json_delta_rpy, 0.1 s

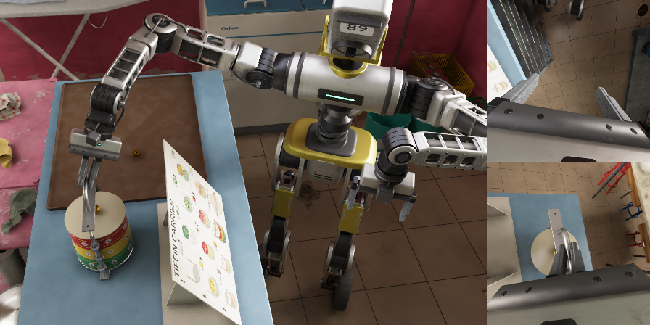R 507 -541 278, 58 -13 -80, 38 -83 41, 10. L 379 137 265, 0 0 -100, 0 100 0, 110. Base. Camera 1174 2 1189, -67 -16 -73, -26 96 3

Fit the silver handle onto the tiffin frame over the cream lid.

{"right": {"position": {"x": -0.3, "y": 0.5, "z": -3.7}, "rotation": {"roll": -0.2, "pitch": -0.3, "yaw": 0.1}, "grip": 0.00}}
